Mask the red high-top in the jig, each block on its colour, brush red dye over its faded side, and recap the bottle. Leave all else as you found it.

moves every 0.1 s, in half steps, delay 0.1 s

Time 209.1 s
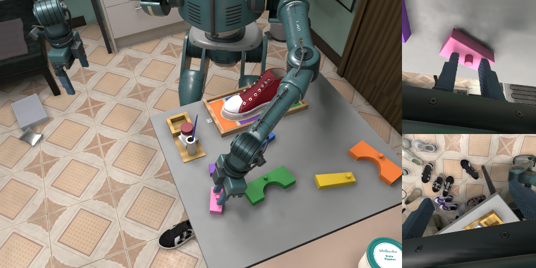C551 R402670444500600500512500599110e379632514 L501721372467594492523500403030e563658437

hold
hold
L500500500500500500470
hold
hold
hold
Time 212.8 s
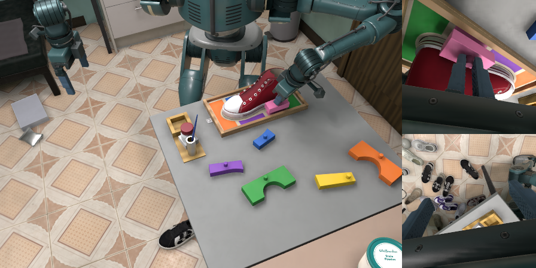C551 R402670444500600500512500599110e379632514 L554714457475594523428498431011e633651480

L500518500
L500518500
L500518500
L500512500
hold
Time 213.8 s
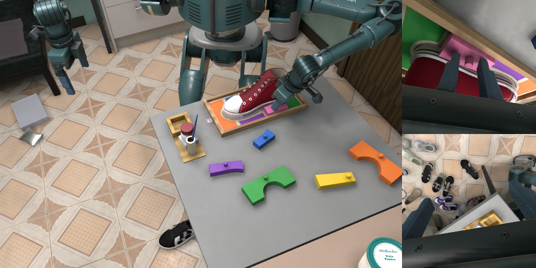C551 R402670444500600500512500599110e379632514 L554719457476594523428498431030e633653479

L502496500
L503488497
L515482488501494498500
L534480473502484493500
L557484455501468487500
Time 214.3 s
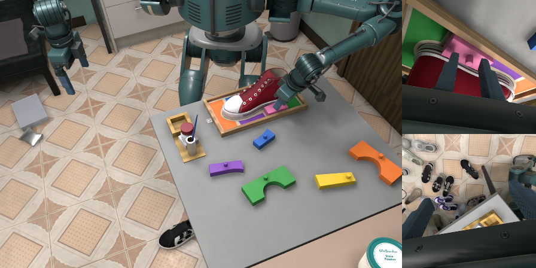C551 R402670444500600500512500599110e379632514 L557717456476594523430500428030e633652480

L578492443502454483500
L592496433503444479500
L597500428502440477500
L597502428500438477500
L600502429498436478500
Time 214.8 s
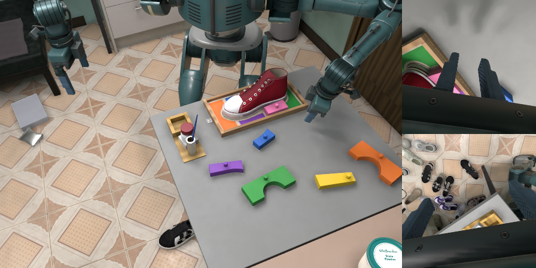C551 R402670444500600500512500599110e379632514 L577715441483597516466510406030e636651487

L598500430497436480500
L597500428495434481500
L597500426493436481500e497496486
L599502425494436483500e495494479
L595502428493444487500e492496475
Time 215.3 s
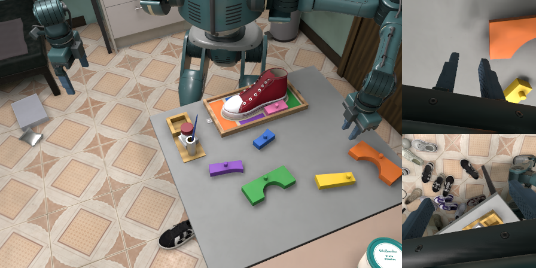C551 R402669444500600500512500599110e379631514 L606715419494600506534507406030e636651487

L588500434493456489500e489500472
L571500447494472493500e489500472
L548500463497486495500e490498476
L527500477
hold
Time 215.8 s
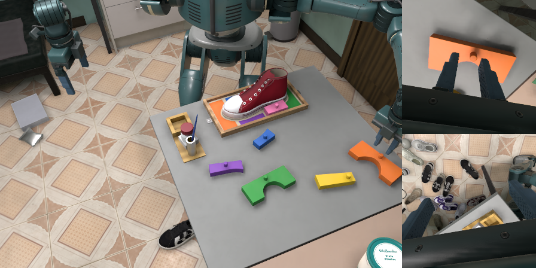C551 R402670444500600500512500599110e379631514 L626715405500600501561501420030e633650480

L501500498
L500500500
hold
L498506499
L497514497498500500500
L497524497498502500500
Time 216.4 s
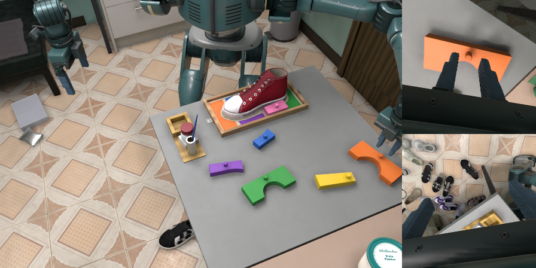C551 R402670444500600500512500599110e379631514 L626715405500600500560500420030e632650479

L497530497
L497528497
L498520499
L500510500
hold
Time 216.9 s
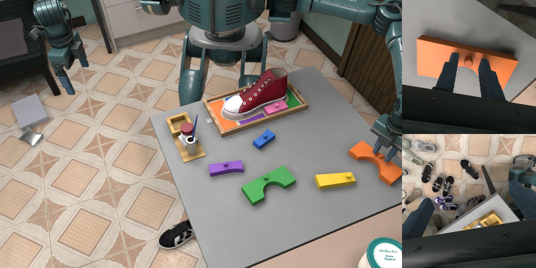C551 R402670444500600500512500599110e379631514 L625722404500600500560500420030e632652477

L500502500
hold
hold
L500500500500500500470
hold
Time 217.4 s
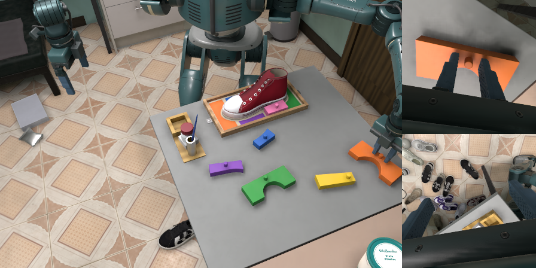C551 R402670444500600500512500599110e379631514 L626722404500600500560500420030e632652477

hold
hold
hold
hold
L496494501
L493484504500502500500
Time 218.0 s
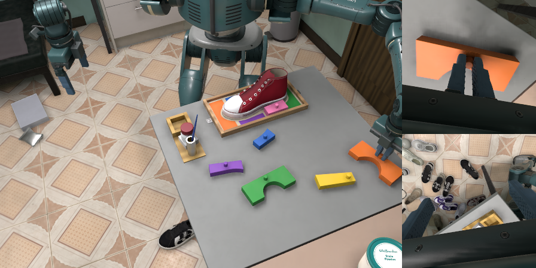C551 R402670444500600500512500599110e379631514 L625722404500600500560500420011e632652477

L475468508500512500500
L453454518500526500500
L434446525500544502500
L423448528500560502500
L417460531500570500500
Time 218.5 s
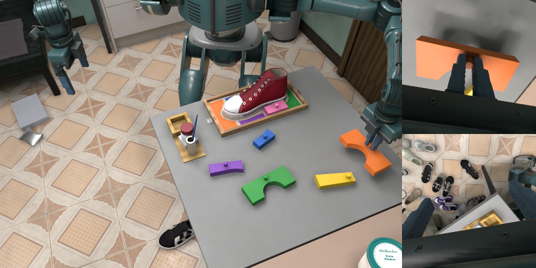C551 R402670444500600500512500599110e379631514 L614712408500600500537500407011e633650480

L417472531500572500500
L417480531500572502500
Re500502500 L417484531500574502500e495490489
L417486531500574502500
L417484529500572500500
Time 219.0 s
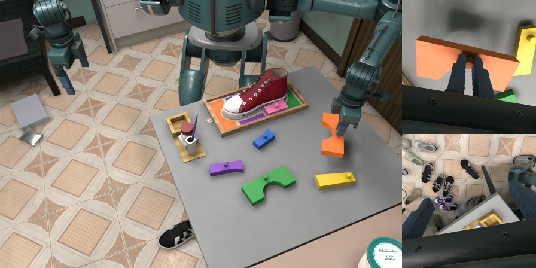C551 R402670444500600500512500599110e379631514 L591706417500600499469499405011e633649480

L417484531502572500500
L415484532502574501500
L417486531500574502500
L417486531500574502500
L417486531500572500500e468486456
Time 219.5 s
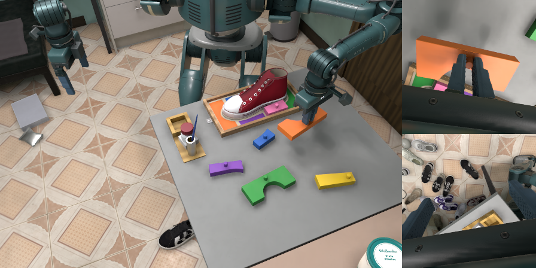C551 R402670444500600500512500599110e379632514 L569702425500600500415500447011e629648473

L417484531500572500500e466486455
L417484531500574502500e461488454
L419486531500572502500e453488452
L417486531500572500500e448488449
L417486531500572500500e444486450
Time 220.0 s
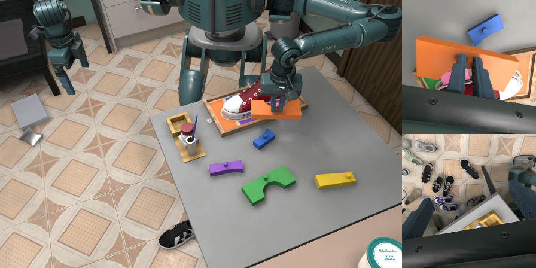C551 R402670444500600500512500599110e379632514 L546698434500600500401500513011e619644460

L417488531500574502500
L418496533500574502500
L418502533500572500500
L417508531500572500500
L411518533502566500500
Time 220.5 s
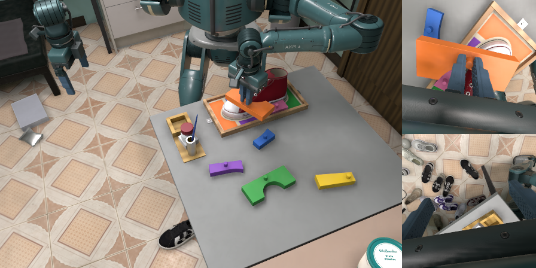C551 R402670444500600500512500599110e379632514 L524697443500600499433501574011e601642447

L408530536502552501500e404508465
L418542533500534502500
L438552530498516500500
L465548525500506500500
L490536517
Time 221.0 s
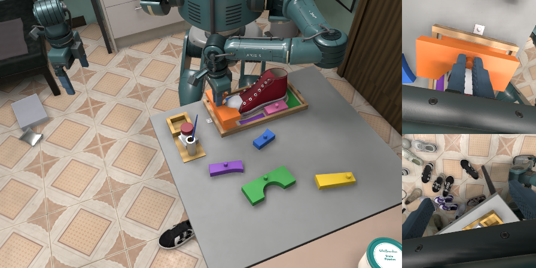C551 R402670444500600500512500599110e379632514 L503708452500600500463500593011e578646438

L504520507
L505508503
hold
hold
L503506503
L508514508499500502500
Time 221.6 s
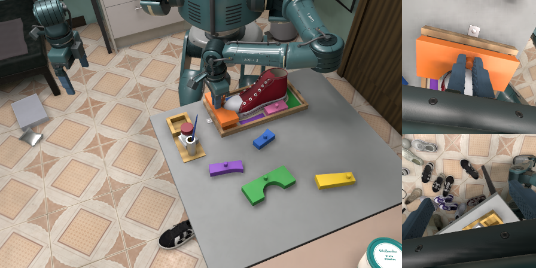C551 R402670444500600500512500599110e379632514 L503712453500600500464500593011e576649438

L508516508
L505516505
L502516500
L502516500
L500518500
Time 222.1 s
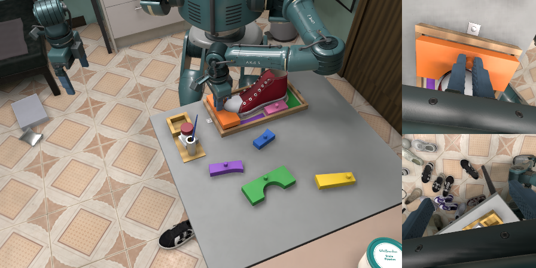C551 R402670444500600500512500599110e379632514 L504716455499600499464500593011e577652438

L500518500
L500512500
hold
hold
L500500500500500500519
